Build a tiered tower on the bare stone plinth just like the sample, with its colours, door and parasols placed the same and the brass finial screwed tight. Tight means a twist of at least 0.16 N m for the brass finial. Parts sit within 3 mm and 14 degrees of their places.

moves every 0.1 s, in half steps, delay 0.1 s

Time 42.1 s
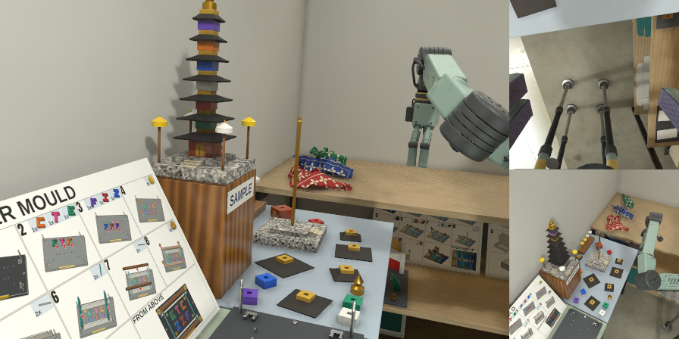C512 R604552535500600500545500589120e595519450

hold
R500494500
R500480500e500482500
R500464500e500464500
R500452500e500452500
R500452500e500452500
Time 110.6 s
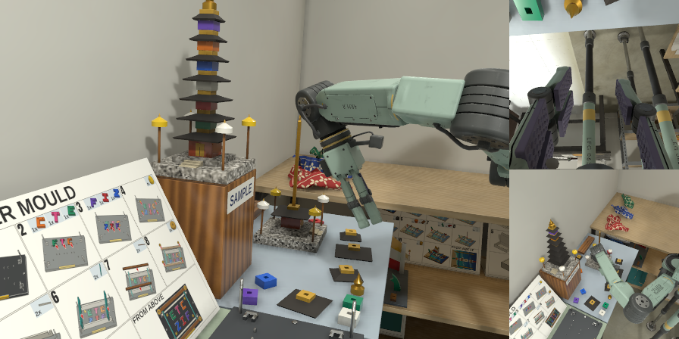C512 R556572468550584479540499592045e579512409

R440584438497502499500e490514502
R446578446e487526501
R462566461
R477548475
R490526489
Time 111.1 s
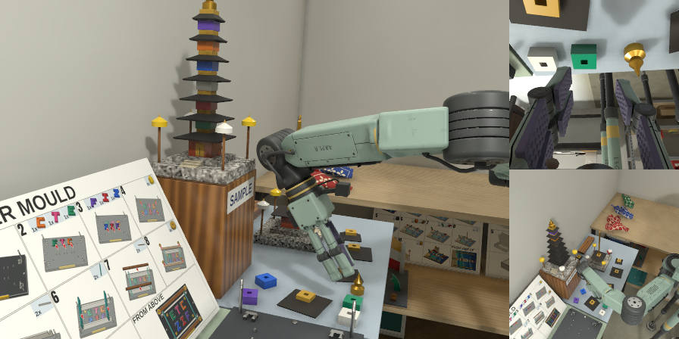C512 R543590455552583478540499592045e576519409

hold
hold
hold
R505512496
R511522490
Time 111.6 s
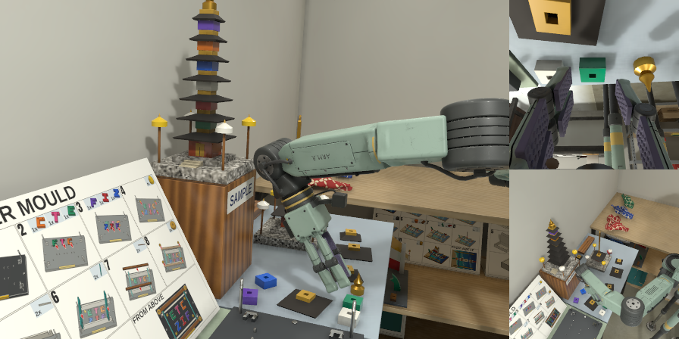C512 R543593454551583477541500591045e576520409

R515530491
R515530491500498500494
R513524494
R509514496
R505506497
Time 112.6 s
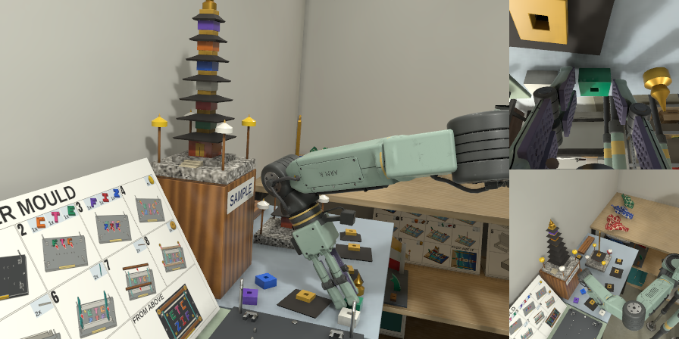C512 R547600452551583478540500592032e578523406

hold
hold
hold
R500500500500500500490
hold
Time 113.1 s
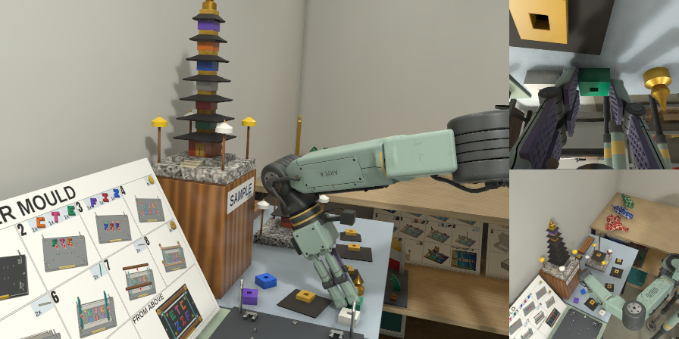C512 R547600452551583478540500592031e578523406

hold
hold
hold
R502482504
R504460509
R507434523500496500500
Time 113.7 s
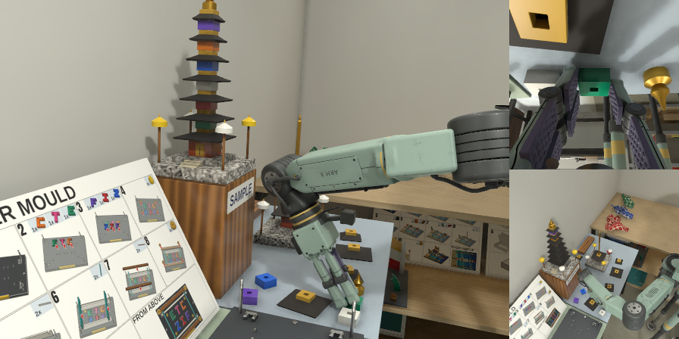C512 R547598452551583478540500592031e579520406

R510416540500490500500
R509408553499478498500e500446518
R508410560500464496500
R505414566500452496500
R501420568500446496500
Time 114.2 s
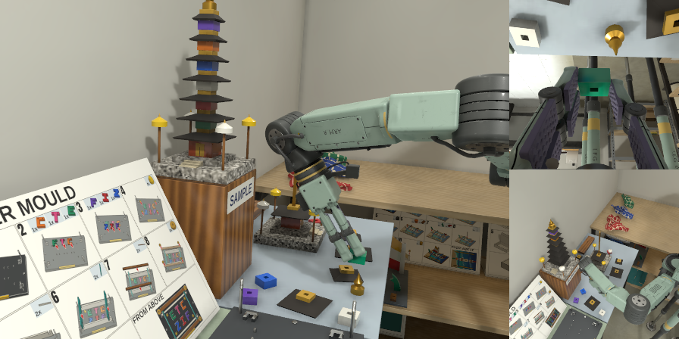C512 R549576464555583488522500598031e579508410

R498422567501444497500
R495424569501444497500e509476505
R492428568501444497500e507486501
R489428571503444496500e505496497
R487430570502444499500e499514494
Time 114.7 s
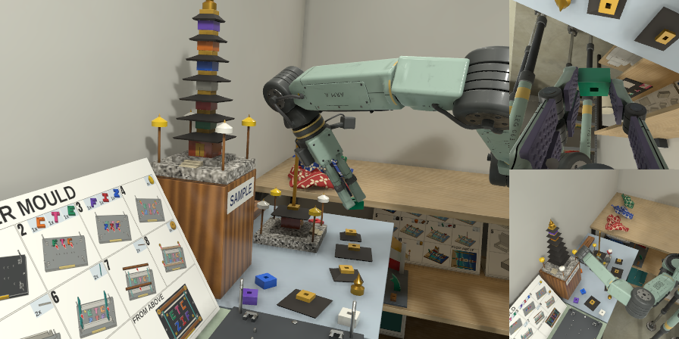C512 R548556482555582515473501596031e581502412

R486430573502442499500e497518493
R483434572502444499500e496514495
R480434571501446502500e494508501
R477436573501446502500e487512506
R477438573501446502500e485504511
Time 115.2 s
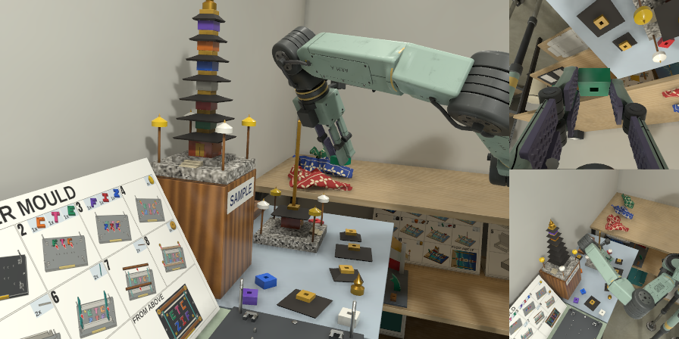C512 R544538501541582540430500571031e579505412

R472436577500444500500e478500519
R469436581498448501500e470496530
R463438586499458503500e453500546
R458440588501468502500e440500566
R453452584500482500500e438500575
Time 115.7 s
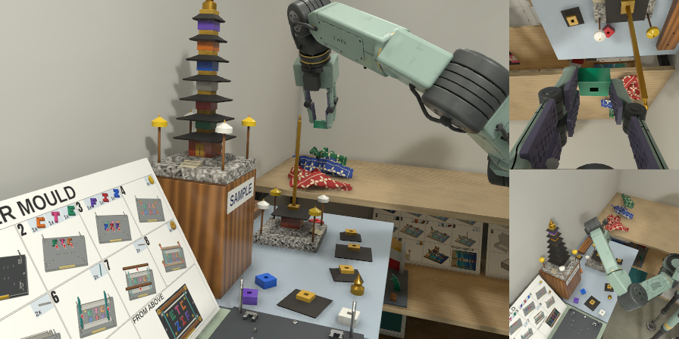C512 R536521522519583552406500535031e569504423

R456468576
R468494555
R481512529
R490512511
hold
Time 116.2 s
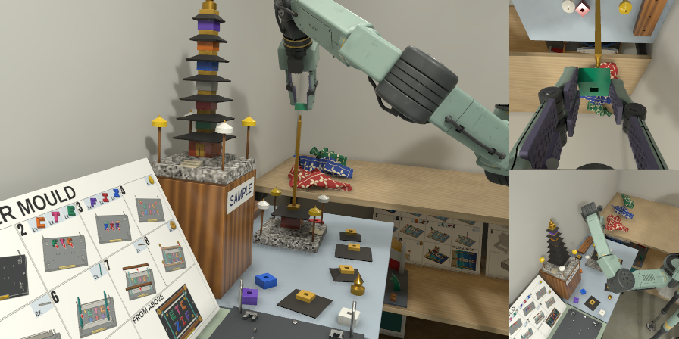C512 R527517537517583553404500530031e561504434

R500502500
hold
R500502500
R499508498503500501500
R501516497
R501522497
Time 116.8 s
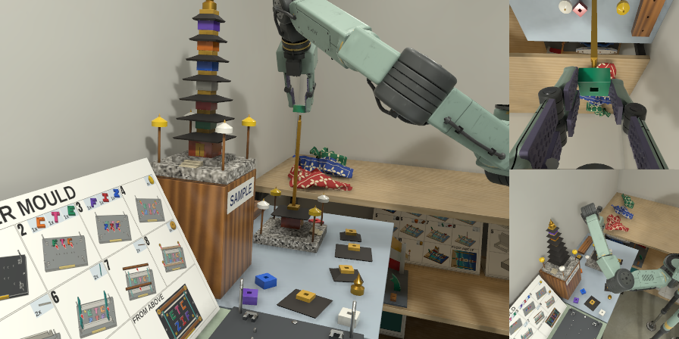C512 R527518537516583554404499530031e561505433

R500524500
R500524500
R500528500
R500540500
R500556500
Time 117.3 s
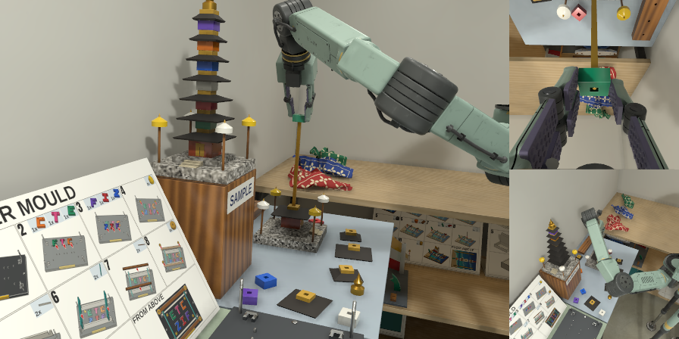C512 R527525536516582554404499530031e561509431

R500572500
R500586500
R500596500
R500604500
R500606500e502544481
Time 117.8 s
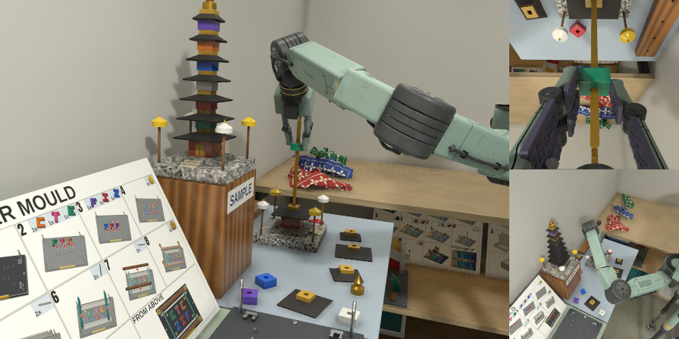C512 R527547537516582554404499530031e560521427

R502604499
R502594499
R500580500
R500564500
R500550500
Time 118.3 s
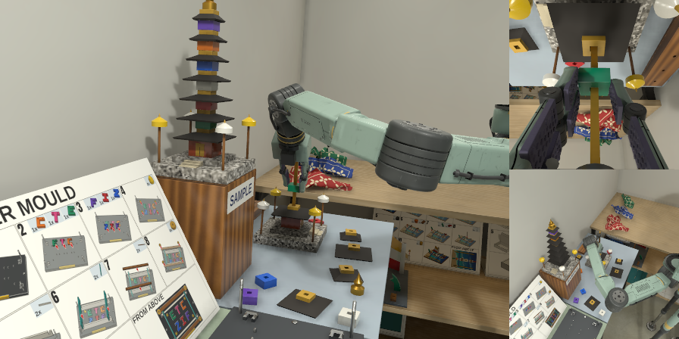C512 R527571536516582555404499530031e560532424

R500534500
R500520500
hold
hold
R500502500500500500514
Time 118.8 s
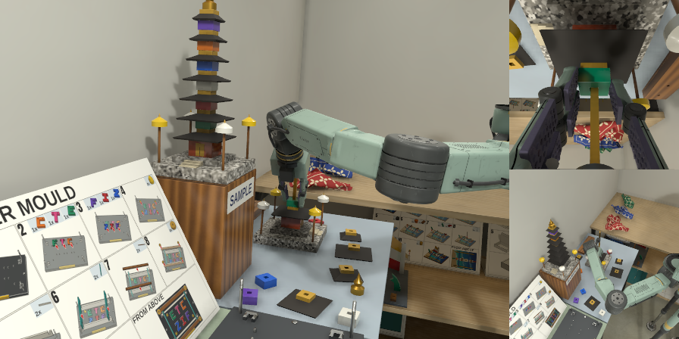C512 R527578537516582554404499530031e560534424

R500502500500500500513
hold
hold
hold
hold
